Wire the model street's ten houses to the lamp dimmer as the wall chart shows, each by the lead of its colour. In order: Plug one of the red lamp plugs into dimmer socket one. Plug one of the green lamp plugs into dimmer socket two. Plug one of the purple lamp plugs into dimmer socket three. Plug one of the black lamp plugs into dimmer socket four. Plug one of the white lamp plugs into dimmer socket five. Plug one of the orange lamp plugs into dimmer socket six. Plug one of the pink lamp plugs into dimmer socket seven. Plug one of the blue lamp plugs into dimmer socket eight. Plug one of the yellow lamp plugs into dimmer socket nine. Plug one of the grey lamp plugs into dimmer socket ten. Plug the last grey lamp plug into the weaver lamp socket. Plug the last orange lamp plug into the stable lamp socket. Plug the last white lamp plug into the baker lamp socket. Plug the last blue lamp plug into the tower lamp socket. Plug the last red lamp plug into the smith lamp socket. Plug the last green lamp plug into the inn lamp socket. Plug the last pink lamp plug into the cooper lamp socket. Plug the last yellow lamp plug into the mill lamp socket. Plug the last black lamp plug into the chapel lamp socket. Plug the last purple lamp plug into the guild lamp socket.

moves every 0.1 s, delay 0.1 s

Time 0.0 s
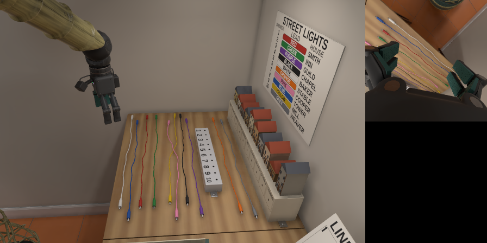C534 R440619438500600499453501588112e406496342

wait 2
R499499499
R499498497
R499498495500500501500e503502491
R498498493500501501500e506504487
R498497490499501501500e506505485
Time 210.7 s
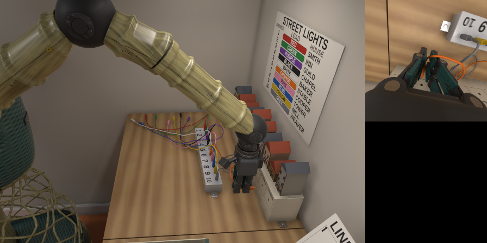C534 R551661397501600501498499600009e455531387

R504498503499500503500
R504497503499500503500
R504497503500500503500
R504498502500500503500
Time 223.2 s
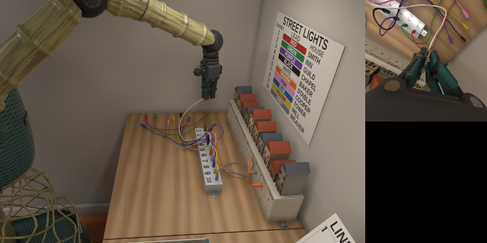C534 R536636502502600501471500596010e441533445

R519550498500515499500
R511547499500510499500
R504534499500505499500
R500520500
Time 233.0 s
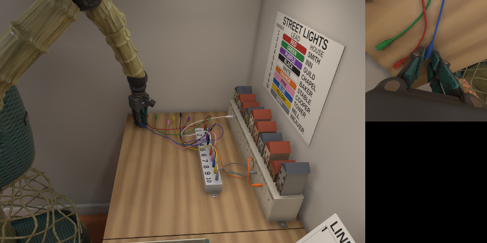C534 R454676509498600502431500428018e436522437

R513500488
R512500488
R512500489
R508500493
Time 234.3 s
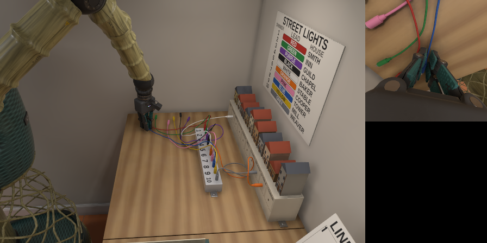C534 R461676503498600501431500427010e439523432

R500484499
R502469497500502500500
R505455494500505500500
R508444489500508500500
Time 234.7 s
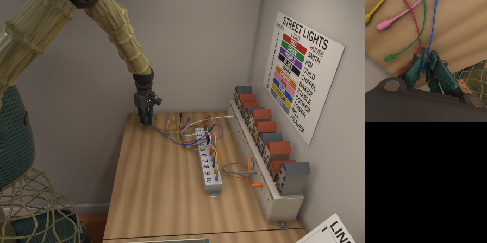C534 R462663502499600502429500430010e436516425

R511439484500511501500
R514440480500514501500
R518446475500517501500
R526462466499520500500
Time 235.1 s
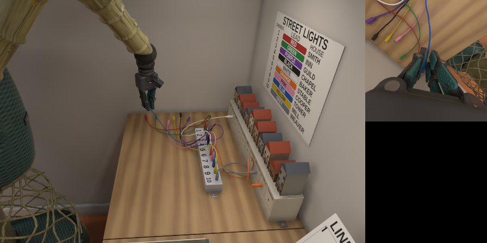C534 R468638494499600503416500446010e427503409

R533479458499524500500
R539493451500526501500
R542499447500527501500
R542500445499528500500
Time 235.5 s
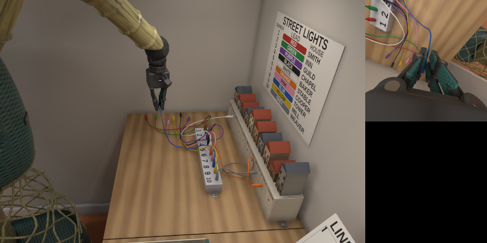C534 R484633473498600504402499481010e425500397

R542500446499528499500
R542500447499528499500
R542501446499528500500
R542501447499528500500
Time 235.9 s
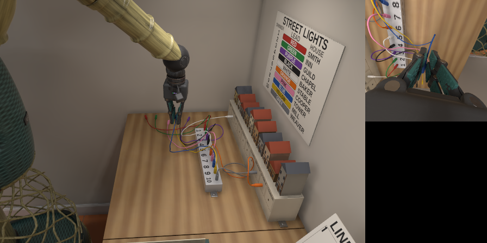C534 R502632449500600504403499524010e426500389

R540501448499527500500
R541500448499527500500
R542500446499528499500
R542501446499528499500
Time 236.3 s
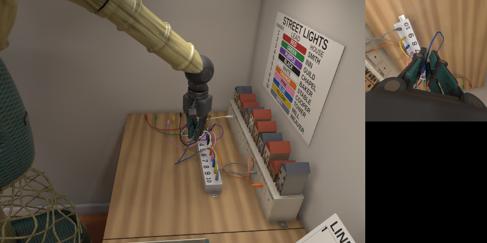C534 R519633425501600503421499561010e430503384

R542501446499528500500
R542501446499528500500
R542501446499528500500
R540505448499527499500
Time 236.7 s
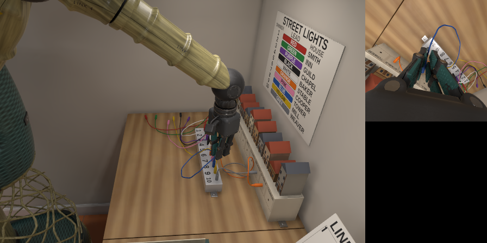C534 R537633401502600502453499588010e437510381

R538511452500526499500
R531526462500522499500
R523541472499518500500
R514550483499512500500
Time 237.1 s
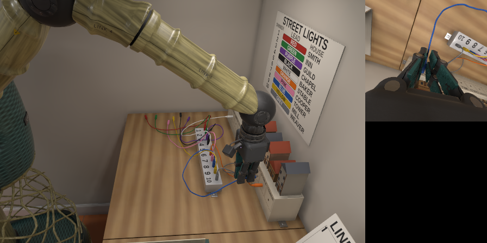C534 R551643384502600501485499599010e448521379

R507548492499507499500
R502535497500504499500
R500520500500501499500
R499509502
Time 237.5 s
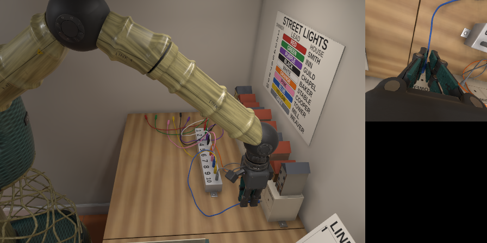C534 R553659381503600501493499600010e454530379

hold
hold
hold
hold
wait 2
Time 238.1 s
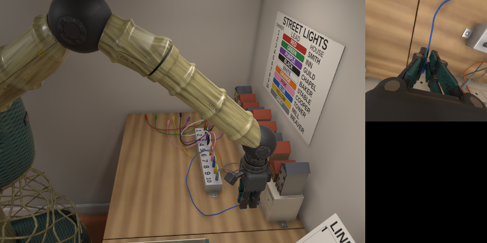C534 R553660381503600501492500600010e454530380

hold
R499500501
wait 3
R501499501
R503499502
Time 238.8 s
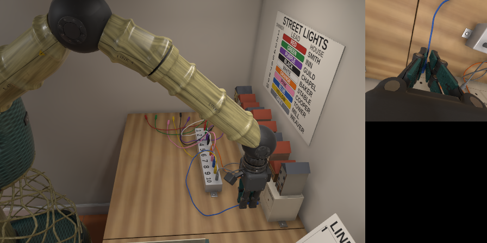C534 R553660382503600501492500600010e454530380

R505499503
R505499503
R505499502
R504499502
